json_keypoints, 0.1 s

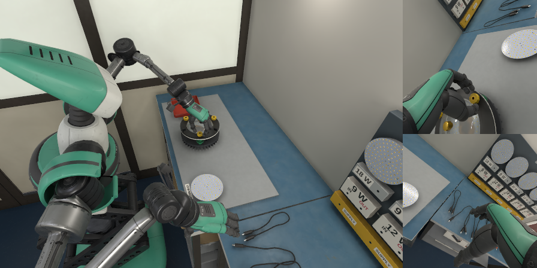R 387 -391 1017, 0 0 -100, 100 0 0, 96, tips 15 -12 123, 21 106 124, 4 106 125, -13 107 122, -28 104 102. L 493 100 913, 0 2 -100, -80 59 1, 30, tips 15 -24 124, 24 -69 125, 7 -70 125, -10 -40 66, -21 -39 59. Base. Camera 296 -664 1605, 19 72 -67, 96 -27 -1
{"right": {"points": [387.0, -390.9, 1137.3, 329.0, -390.7, 1017.3, 445.0, -390.7, 1017.3], "thumb": [15.0, -12.0, 123.1], "index": [21.1, 105.7, 124.2], "middle": [4.0, 106.3, 125.3], "ring": [-12.5, 106.7, 121.6], "little": [-28.1, 104.4, 102.2]}, "left": {"points": [493.2, 97.8, 1032.8, 472.9, 115.2, 913.1, 513.4, 85.3, 912.5], "thumb": [15.0, -24.2, 124.3], "index": [23.8, -69.4, 125.1], "middle": [6.6, -69.8, 125.0], "ring": [-9.7, -40.0, 65.6], "little": [-21.4, -38.9, 59.2]}, "base": [0.0, 0.0, 0.000]}

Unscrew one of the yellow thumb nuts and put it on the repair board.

{"right": {"points": [387.4, -391.1, 1137.0, 329.2, -390.9, 1017.0, 445.2, -391.0, 1016.9], "thumb": [14.9, -12.0, 123.1]}, "left": {"points": [494.7, 99.0, 1031.2, 480.6, 121.1, 911.4, 508.1, 79.3, 910.9], "thumb": [15.2, -24.0, 124.3], "index": [23.8, -69.1, 125.1], "middle": [6.5, -69.4, 125.8], "ring": [-9.7, -40.4, 65.7], "little": [-21.0, -39.2, 59.3]}}
